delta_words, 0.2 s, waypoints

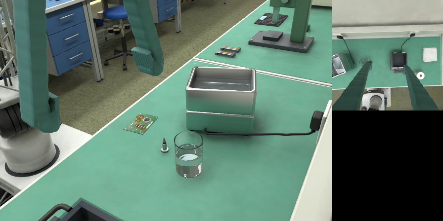R -100 204 381, -1 100 0, -66 -1 -75, 161. Camera 566, -3 55 84, 100 6 0

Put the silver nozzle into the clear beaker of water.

R right 9 down 31 away 43 cw 7 tipright 1 close 40
